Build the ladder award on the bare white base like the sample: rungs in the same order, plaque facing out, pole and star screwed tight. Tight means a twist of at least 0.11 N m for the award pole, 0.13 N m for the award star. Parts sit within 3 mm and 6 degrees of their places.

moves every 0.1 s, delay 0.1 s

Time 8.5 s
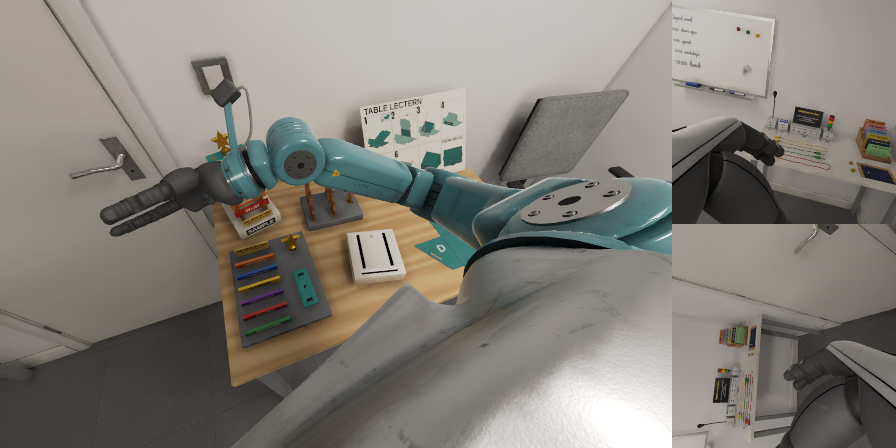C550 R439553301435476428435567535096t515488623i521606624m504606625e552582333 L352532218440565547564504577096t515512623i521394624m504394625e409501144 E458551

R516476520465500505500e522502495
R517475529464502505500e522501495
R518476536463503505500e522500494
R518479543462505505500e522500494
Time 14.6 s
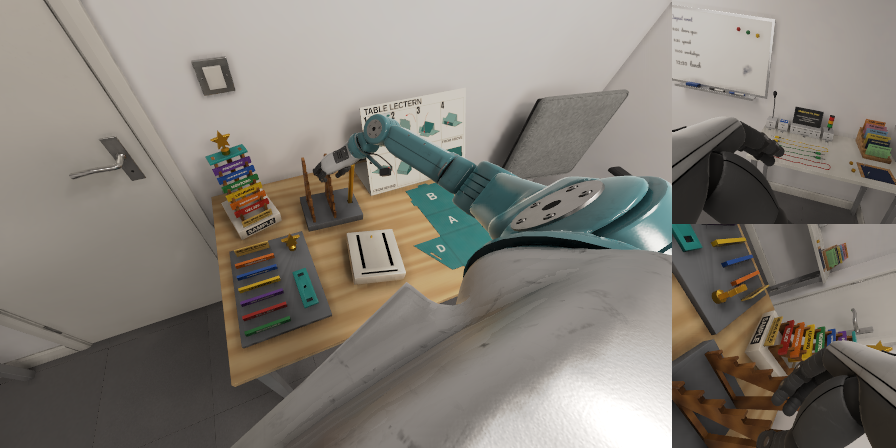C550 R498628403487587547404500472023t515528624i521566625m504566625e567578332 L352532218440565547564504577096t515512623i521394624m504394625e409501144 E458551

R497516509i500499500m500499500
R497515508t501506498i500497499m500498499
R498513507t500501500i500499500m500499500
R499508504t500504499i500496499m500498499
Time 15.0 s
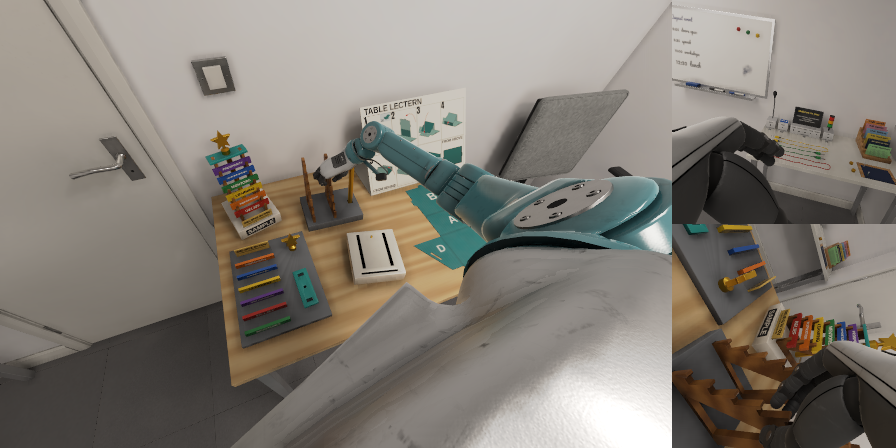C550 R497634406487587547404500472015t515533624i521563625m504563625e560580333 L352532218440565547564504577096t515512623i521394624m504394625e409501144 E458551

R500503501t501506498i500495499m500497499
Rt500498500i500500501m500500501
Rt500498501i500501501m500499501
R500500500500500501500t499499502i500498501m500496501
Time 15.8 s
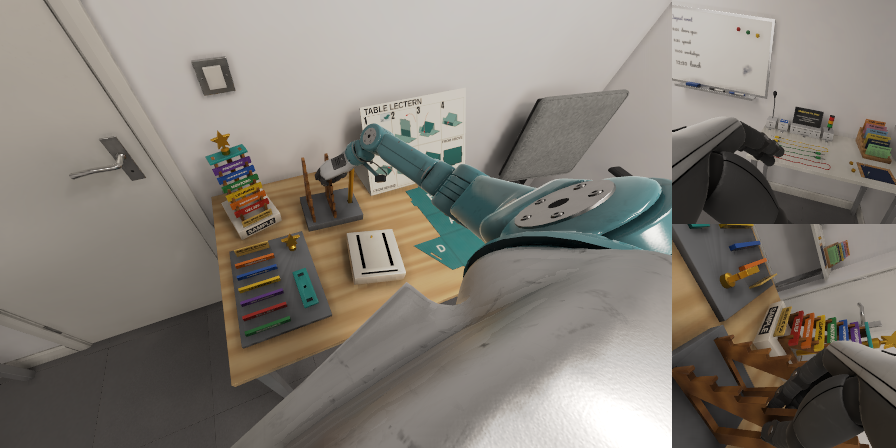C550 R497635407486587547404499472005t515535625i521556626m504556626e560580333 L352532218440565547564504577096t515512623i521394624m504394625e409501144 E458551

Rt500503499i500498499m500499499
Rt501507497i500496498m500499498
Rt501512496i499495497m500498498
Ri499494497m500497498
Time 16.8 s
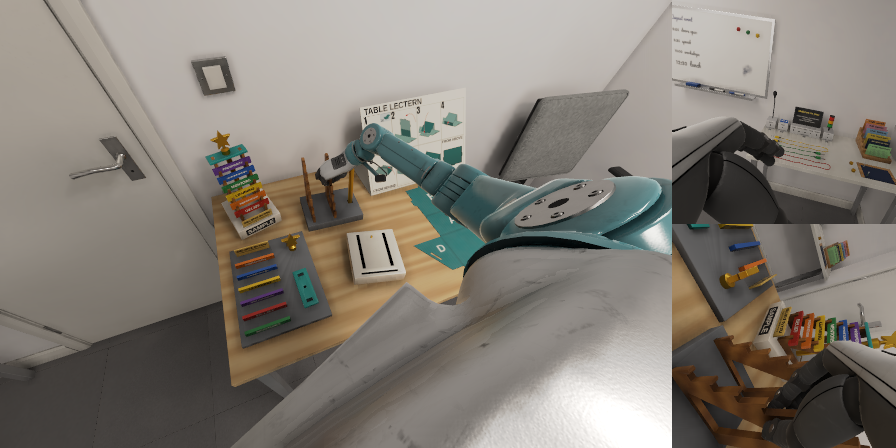C550 R497633407486587547404499472003t515536624i521554625m504555625e561579333 L352532218440565547564504577096t515512623i521394624m504394625e409501144 E458551

R501479498
R506480490500502503500
R511482479500504507500
R519486468501504509500
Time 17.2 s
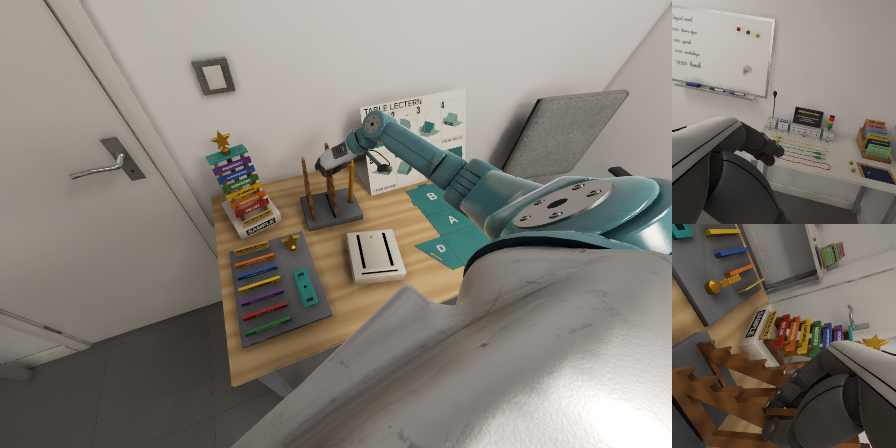C550 R499624404485587547403497474003t515536624i521555625m504555625e571578331 L352532218440565547564504577096t515512623i521394624m504394625e410501144 E458551

R525488460501504509500
R528490457500503507500
R526491457500502506500e548486468
R527492456500502505500e540495461
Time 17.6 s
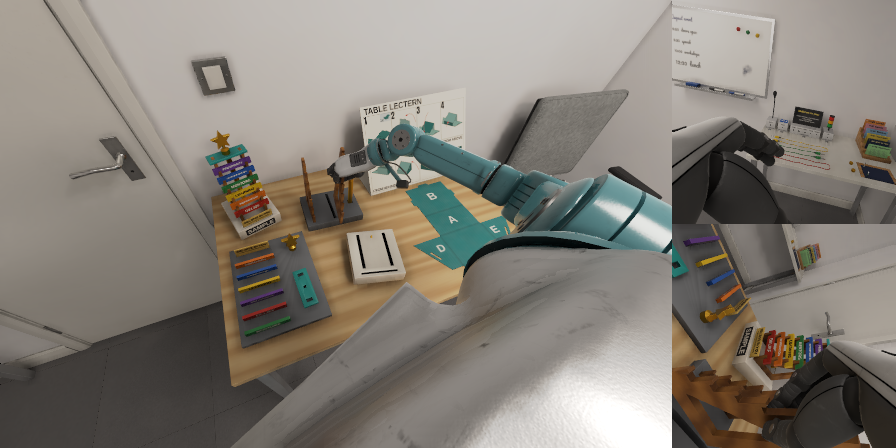C550 R509619387477584550403486480003t515536624i521555625m504555625e593573318 L352532218440564547564504577096t515512623i521394624m504394625e409501144 E458551

R529493456500502505500e535501454
R531496456500502506500e529507446
R531500456500503507500
R528509461501504507500
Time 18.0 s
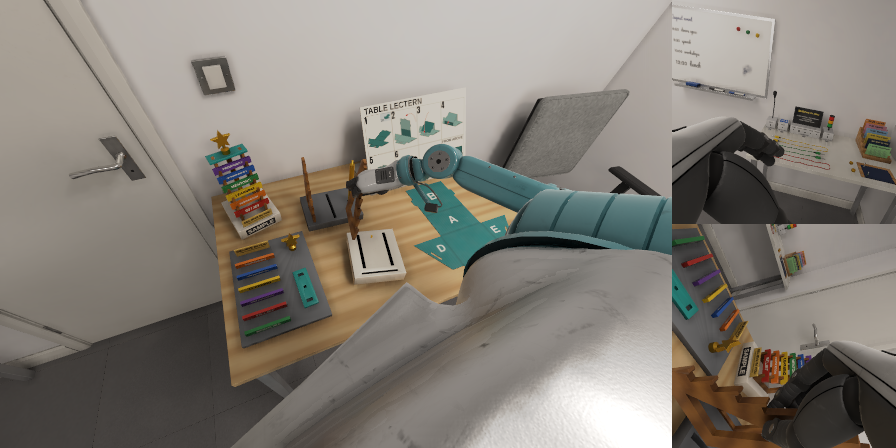C550 R520615368472581551404477483003t515536624i521555625m504555625e606575295 L352532218440565547564504577096t515512623i521394624m504394625e409501144 E458551

R523517468502504507500
R514520480501503505500
R506518491
R502512498500500501500
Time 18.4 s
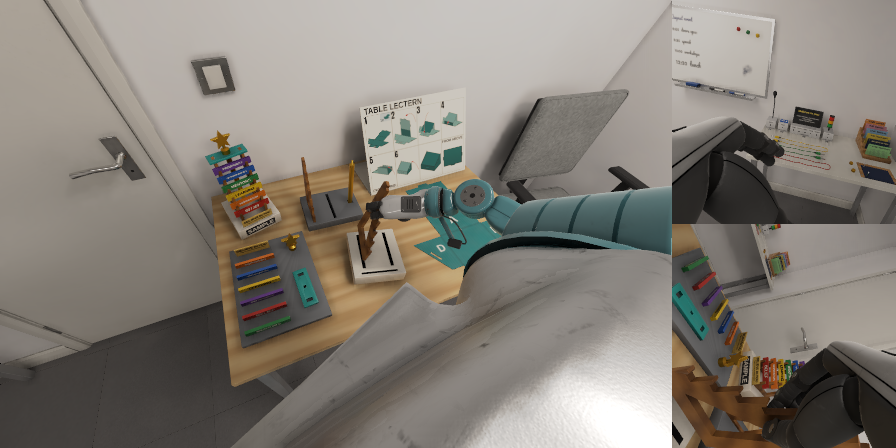C550 R528621357467578554406470487003t515536624i521555625m504555625e606581278 L352532218440564547564504577096t515512623i521394624m504394625e409501144 E458551

R501507499
hold
hold
hold
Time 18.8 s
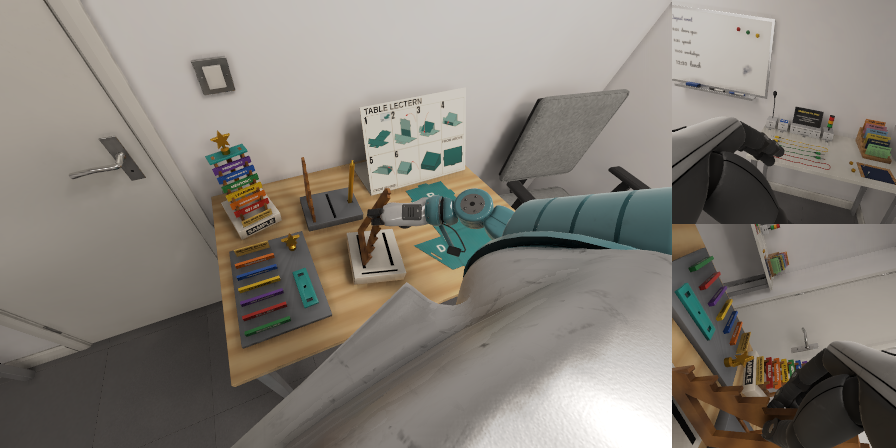C550 R528624357467577554406469487003t515536624i521555625m504555625e605582277 L352532218440565547564504577096t515512623i521394624m504394625e409501144 E458551

R500502500500498501500
R499504500501496502500
R499504500501497502500
R500503499
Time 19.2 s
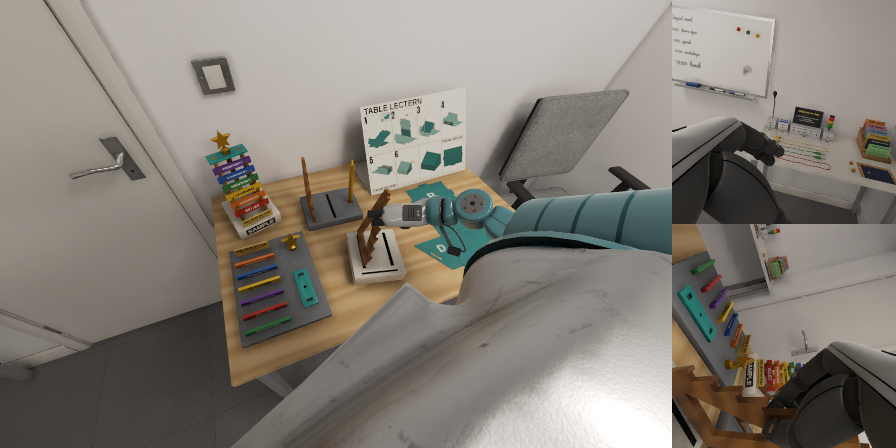C550 R528625356464576553407467483003t515536624i521555625m504555625e603584277 L352532218440565547564504577096t515512623i521394624m504394625e409501144 E458551

R501503499
R502503499
R502502500
R502501500
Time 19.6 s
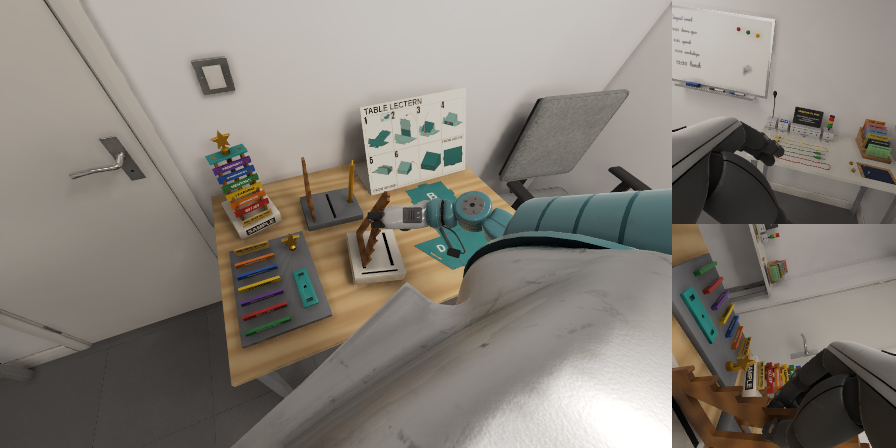C550 R529626356463576553407467483003t515536624i521555625m504555625e603585276 L352532218440565547564504577096t515512623i521394624m504394625e409501144 E458551

R502501499500500499500
R500501498500500497500
R494500497501501492500
R487499497501501488500
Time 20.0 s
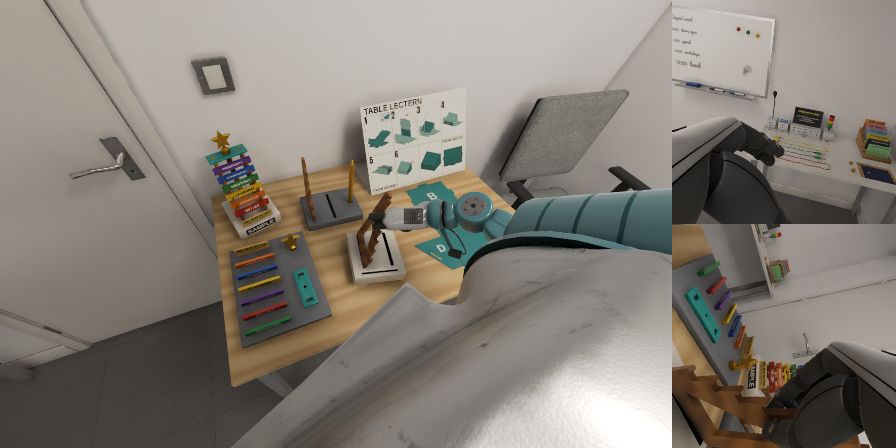C550 R529627356466577553406470483003t515536624i521555625m504555625e605582278 L352532218440565547564504577096t515512623i521394624m504394625e409501144 E458551

R483498497500501486500
R482499497500501486500e502488529
R483501500499501487500e494500524
R486502503498501489500e489507520
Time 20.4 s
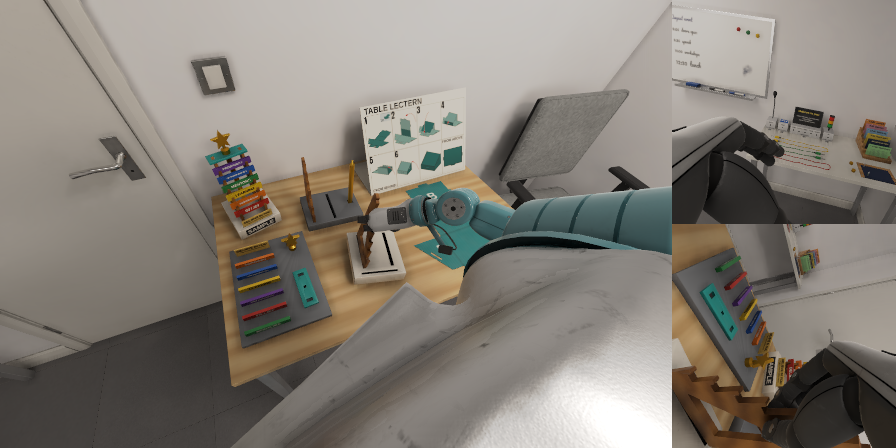C550 R522627355483582554402490484003t515536624i521555625m504555625e606578289 L352532218440565547564504577096t515512623i521394624m504394625e409501144 E458551

R491504506496501493500e491505518
R496505507495501497500
R499506506496500500500
R500505504497500500500
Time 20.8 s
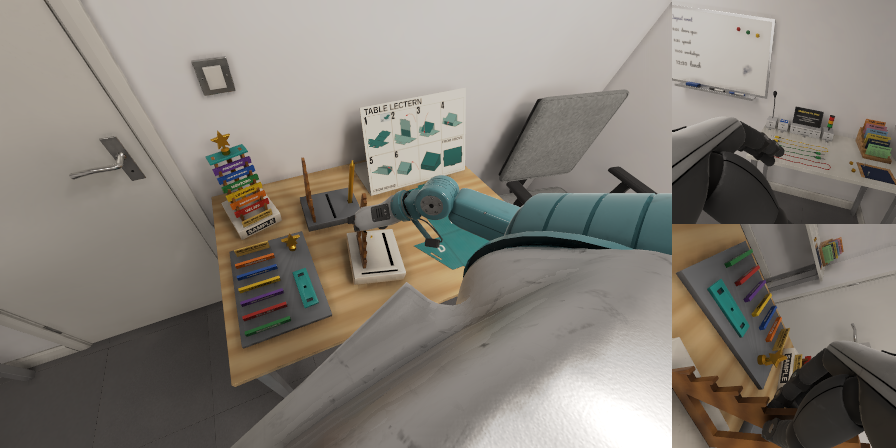C550 R519629357491586550401498486003t515536624i521555625m504555625e603579296 L352532218440565547564504577096t515512623i521394624m504394625e409501144 E458551

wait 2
R500501500
hold
Rt500508498i500494498m501497499
Rt500503499i500498499m500499499
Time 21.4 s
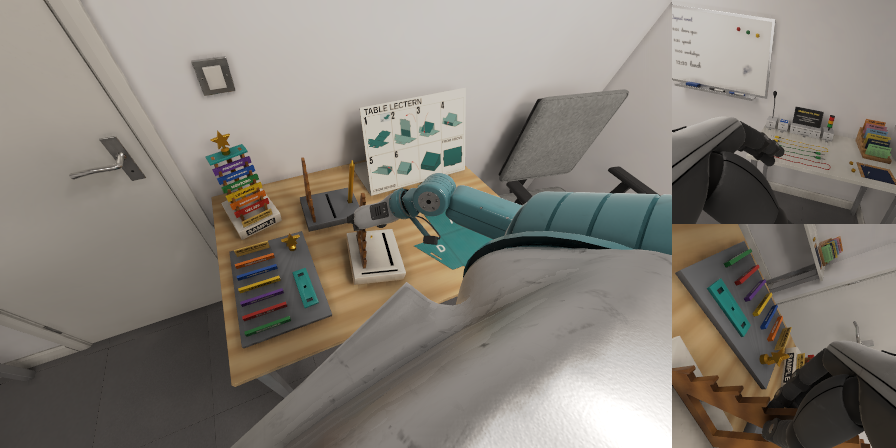C550 R519630358491587548401498486004t515535624i521555625m504555625e603579297 L352532218440565547564504577096t515512623i521394624m504394625e409501144 E458551

Rt500499500i500501500m500501500
Rt500499500
Rt500498500i500502500m500502500
Rt500498500i500503500m500503500
Rt500495500i500507500m500507500
Rt501493500i500509500m500509500
Rt501495500
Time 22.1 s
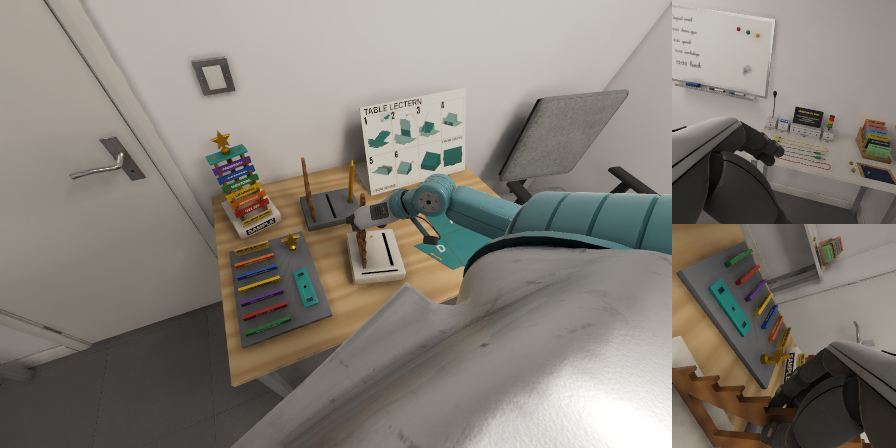C550 R519630358491587548401498486014t514531624i521561625m504561625e603579297 L352532218440565547564504577096t515512623i521394624m504394625e409501144 E458551

hold
hold
hold
hold
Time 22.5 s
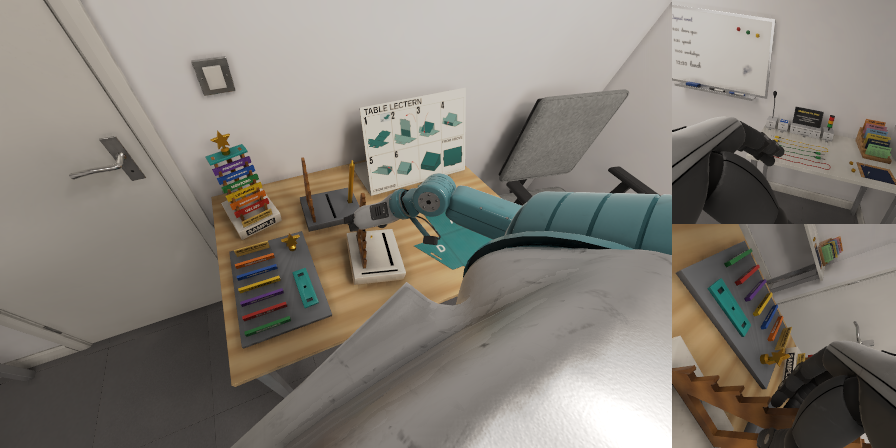C550 R519630358491587548401498486023t515527624i521566625m504566625e603579296 L352532218440565547564504577096t515512623i521394624m504394625e409501144 E458551

hold
hold
hold
hold
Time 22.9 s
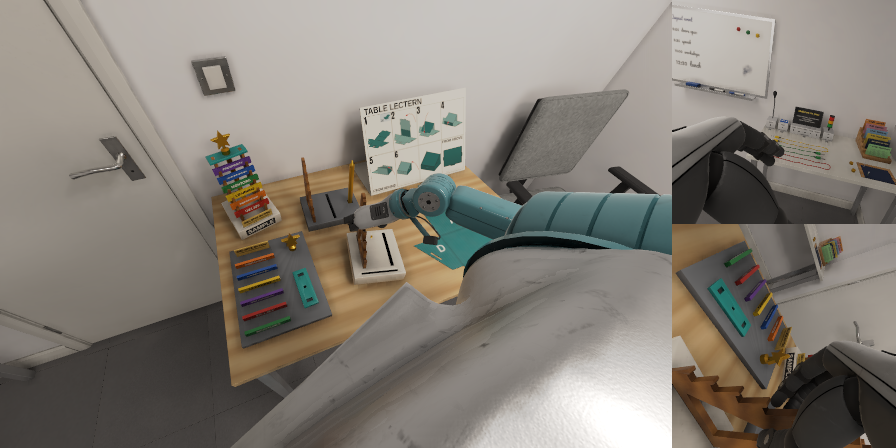C550 R519630358491587548401498486024t515527624i521566625m504566625e603579297 L352532218440565547564504577096t515512623i521394624m504394625e409501144 E458551

hold
R501492494
R502485485
R503480473
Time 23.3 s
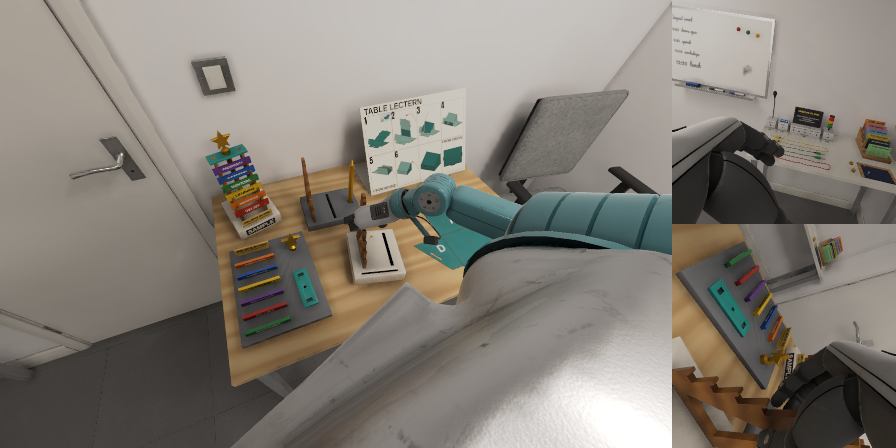C550 R520628356491587548401498486024t515527624i521566625m504566625e604578294 L352532218440565547564504577096t515512623i521394624m504394625e409501144 E458551

R500478467t500498500i500502500m500502500
R484477477500498500500
R467478495500496500500
R460485517500496499500e475508546
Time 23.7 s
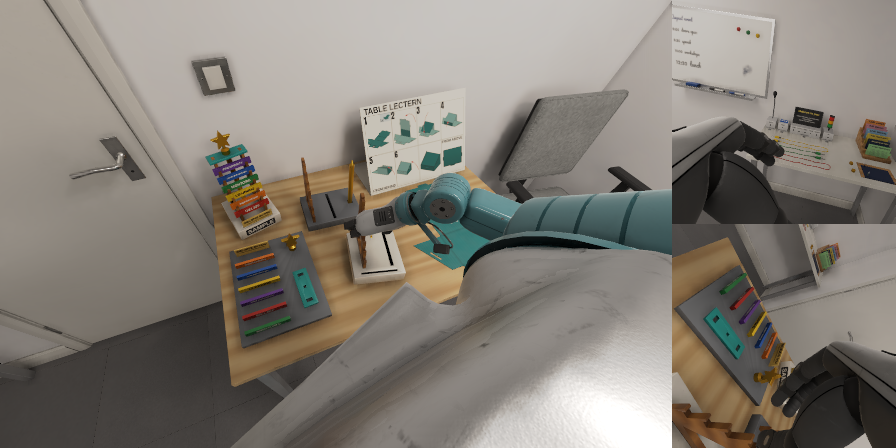C550 R515619346490587548401497484027t515526624i521568625m504568625e603579295 L352532218440564547564504577096t515512623i521394624m504394625e409501144 E458551

R462494533499497499500e469506550
R466500542499497500500e467504546
R469503545500497500500e465505538
R471506547500497500500e462507532
